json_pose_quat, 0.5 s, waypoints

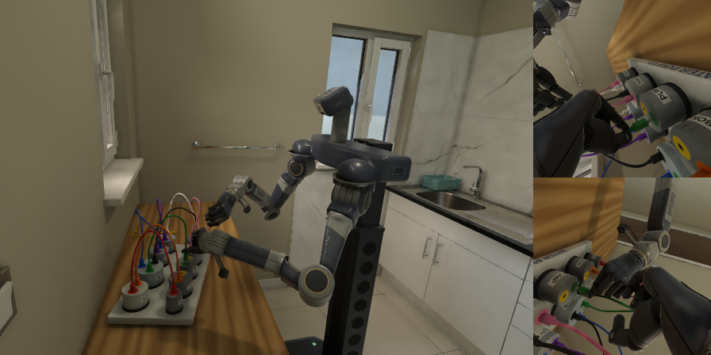R 512 -53 1043, 88 8 -47, -9 100 0, 16, tips 17 25 106, 17 68 108, 7 44 74, -10 40 66, -22 39 60. L 579 1 967, 77 -47 -44, 56 82 9, 0, tips 15 -38 125, 16 -54 126, 6 -45 63, -10 -43 56, -22 -42 51. Base. Camera 589 989 1504, -27 -93 -26, -96 26 6
{"right": {"position": [0.512, -0.053, 1.043], "rotation": [0.513, -0.039, 0.857, 0.025], "gripper": 0.016, "thumb": [0.017, 0.025, 0.106], "index": [0.017, 0.068, 0.108], "middle": [0.007, 0.044, 0.074], "ring": [-0.010, 0.040, 0.066], "little": [-0.022, 0.039, 0.060]}, "left": {"position": [0.579, 0.001, 0.967], "rotation": [0.517, 0.273, 0.803, -0.119], "gripper": 0.000, "thumb": [0.015, -0.038, 0.125], "index": [0.016, -0.054, 0.126], "middle": [0.006, -0.045, 0.063], "ring": [-0.010, -0.043, 0.056], "little": [-0.022, -0.042, 0.051]}, "base": [0.000, 0.000, 0.000]}

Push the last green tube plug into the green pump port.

{"right": {"thumb": [0.017, 0.025, 0.107], "index": [0.017, 0.068, 0.107], "ring": [-0.010, 0.041, 0.065], "little": [-0.021, 0.040, 0.058]}, "left": {"position": [0.580, 0.001, 0.957], "rotation": [0.516, 0.272, 0.803, -0.119], "thumb": [0.017, -0.053, 0.120], "index": [0.019, -0.039, 0.121], "ring": [-0.010, -0.044, 0.056], "little": [-0.021, -0.042, 0.051]}}
